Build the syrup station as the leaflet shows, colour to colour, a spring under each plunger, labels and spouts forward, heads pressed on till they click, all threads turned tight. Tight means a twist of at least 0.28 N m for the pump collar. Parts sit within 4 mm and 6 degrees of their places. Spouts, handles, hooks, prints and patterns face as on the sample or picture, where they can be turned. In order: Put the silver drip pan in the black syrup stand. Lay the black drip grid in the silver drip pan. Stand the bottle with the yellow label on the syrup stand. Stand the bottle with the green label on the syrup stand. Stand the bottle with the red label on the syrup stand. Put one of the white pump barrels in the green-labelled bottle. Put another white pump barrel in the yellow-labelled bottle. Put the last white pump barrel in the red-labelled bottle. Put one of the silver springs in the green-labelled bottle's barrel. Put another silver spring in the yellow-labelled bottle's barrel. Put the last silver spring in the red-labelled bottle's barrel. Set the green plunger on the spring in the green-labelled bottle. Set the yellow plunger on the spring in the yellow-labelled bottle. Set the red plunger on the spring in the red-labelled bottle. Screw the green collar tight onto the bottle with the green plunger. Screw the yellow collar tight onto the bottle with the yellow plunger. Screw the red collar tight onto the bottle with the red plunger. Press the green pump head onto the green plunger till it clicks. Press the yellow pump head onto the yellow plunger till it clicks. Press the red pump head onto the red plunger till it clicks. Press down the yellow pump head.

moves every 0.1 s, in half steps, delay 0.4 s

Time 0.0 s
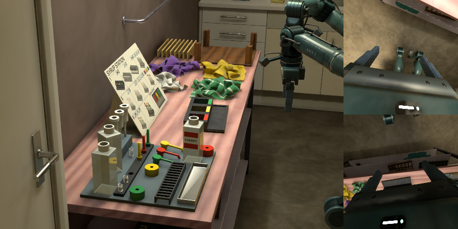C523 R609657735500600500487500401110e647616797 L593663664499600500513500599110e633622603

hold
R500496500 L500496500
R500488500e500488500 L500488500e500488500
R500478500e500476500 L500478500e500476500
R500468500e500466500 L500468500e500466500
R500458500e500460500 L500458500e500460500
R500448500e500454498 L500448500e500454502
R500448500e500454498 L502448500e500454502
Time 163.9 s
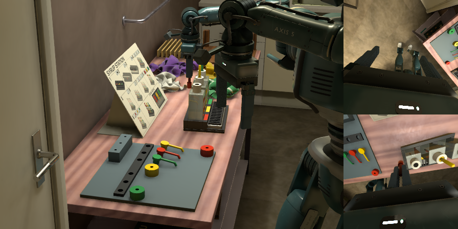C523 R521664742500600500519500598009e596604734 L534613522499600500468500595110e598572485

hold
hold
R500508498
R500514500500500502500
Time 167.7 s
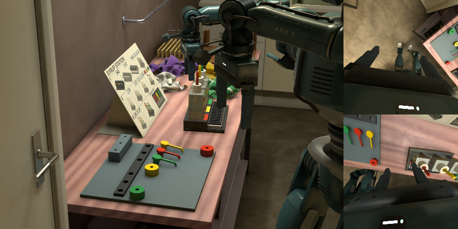C523 R516663723500600500475500597058e590604734 L534614522499600500468500595110e598572485

R468528421498462500500
R470530421500462500500
R472530419500462500500
R472530421500462500500
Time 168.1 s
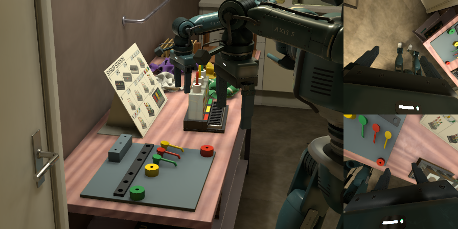C523 R510669705500600500448500585058e578605733 L534614522499600500468500595110e598573485

R470530421500462500500
R470530421498462500500
R470530421498462500500
R472532423500462500500
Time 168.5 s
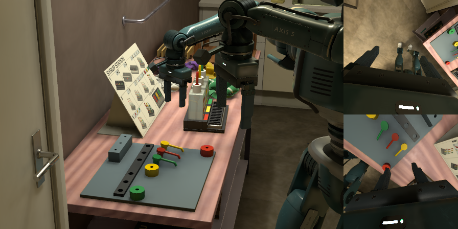C523 R503676688500600500426500567058e564607729 L534614522499600500468500595110e598573485

R472532421500462502500
R470530423500462502500e435512452
R470530421500462500500
R470530419500462500500
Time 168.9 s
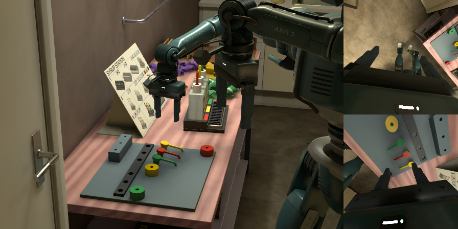C523 R497682671501600500409501543058e548611722 L534614522499600500468500595110e598573485

R472532421500462500500
R472532423498462502500
R472532423498462502500
R470532421500462500500
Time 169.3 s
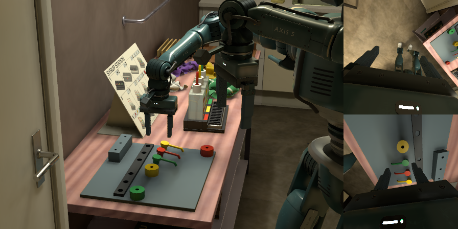C523 R490689654500600500401500515058e534614710 L534614522499600500468500595110e598573485

R470532421500462500500
R472534423500462500500
R472536425500462502500
R474534427500464502500
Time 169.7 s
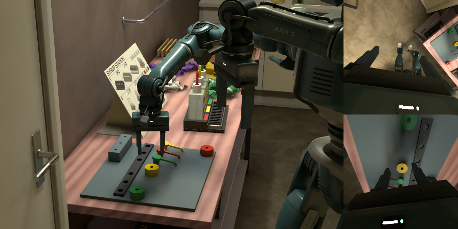C523 R484696637500600500401500486058e524619695 L534614522499600500468500595110e598573485

R480528443500472500500
R487524462498482500500
R493514482
R496504494500498502500
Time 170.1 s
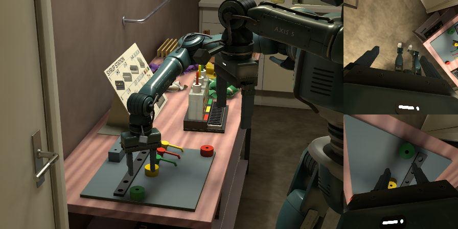C523 R478704620500600501409500459058e517625678 L534614522499600500468500595110e598573485

hold
hold
hold
hold
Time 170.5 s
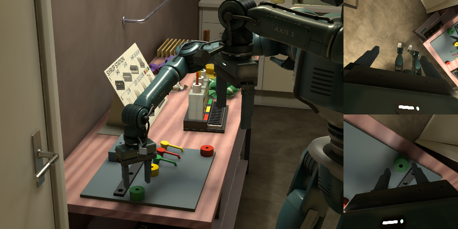C523 R476707615500600500413500451058e516627672 L534614522499600500468500595110e598573485

R500498502
hold
R500500502
hold
hold
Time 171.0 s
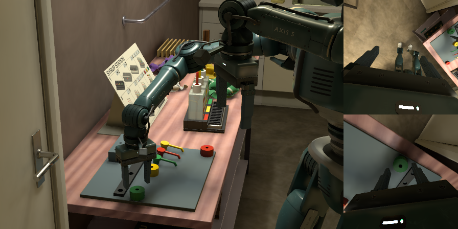C523 R476707615500600500413500451058e516627672 L534614522499600500468500595110e598573485

hold
R500510500
R500522500
R500532500
R502534500
R502530500
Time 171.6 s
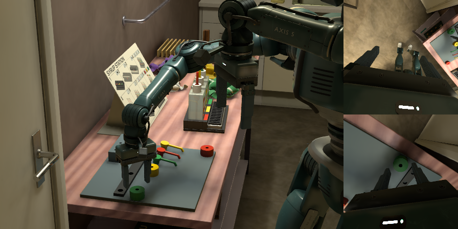C523 R476707615500600500413500451058e517627672 L534614522499600500468500595110e598573485

R500522500
R500514500
hold
hold
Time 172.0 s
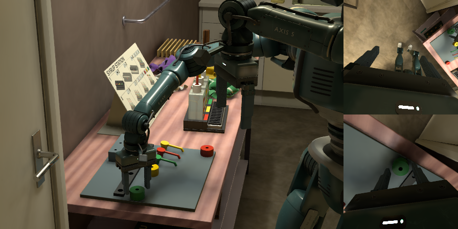C523 R476714615500600500413500451058e517631670 L534614522499600500468500595110e598573485

R500498500500500500484
hold
hold
hold
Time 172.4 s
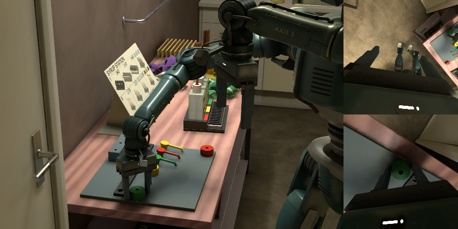C523 R476716615500600500413500451058e517632669 L534614522499600500468500595110e598573485

hold
hold
R500484506500500500490
R499468518500502500490
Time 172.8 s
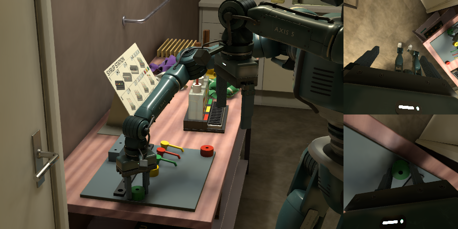C523 R476716615500600500413500451044e517631669 L534614522499600500468500595110e598573485

R503458544500502500490
R506454572500502500500e510462572
R507452590
R511456596500502498500
R513458598500504498500
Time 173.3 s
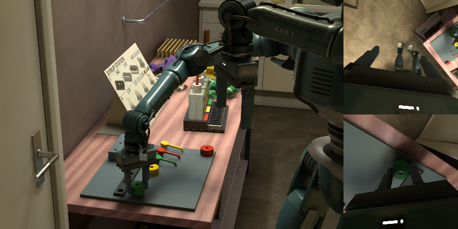C523 R476710620500600501412500452043e518628675 L534614522499600500468500595110e598573485

R513458596
R515460596500502500500
R515460598500502500500
R517462599
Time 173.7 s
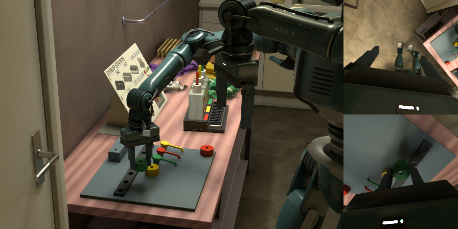C523 R478700640500600500411500454043e523620694 L534614522499600500468500595110e598573485

R519462599502504498500
R519462599
R521462599500502500500
R523464597500502500500
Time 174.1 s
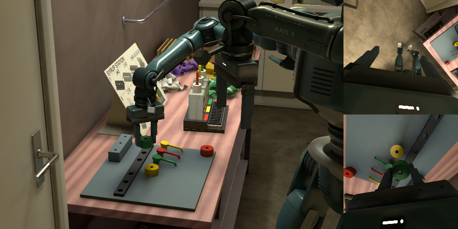C523 R482692661499600500411499455043e534615710 L534614522499600500468500595110e598573485

R523462599500504500500
R525464597
R527464597500502500500
R529464597502504500500
